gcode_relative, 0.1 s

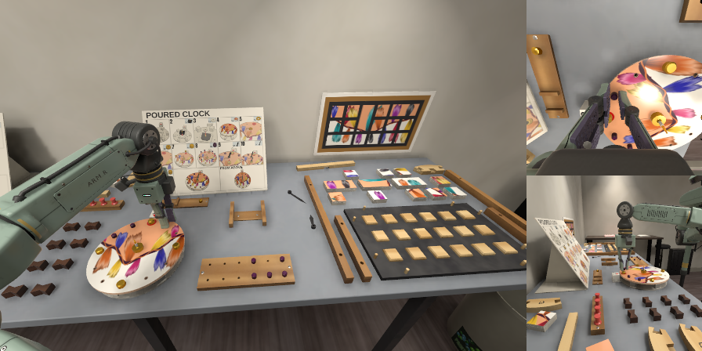R 686 263 925, 0 0 -100, -100 -5 0, 14. Base. Camera 245 -2 1364, 83 -2 -55, -2 -100 0

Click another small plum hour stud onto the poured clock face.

G91 G1 X0.0 Y0.0 Z0.0 A0.0 B0.0 C0.0 S19.9
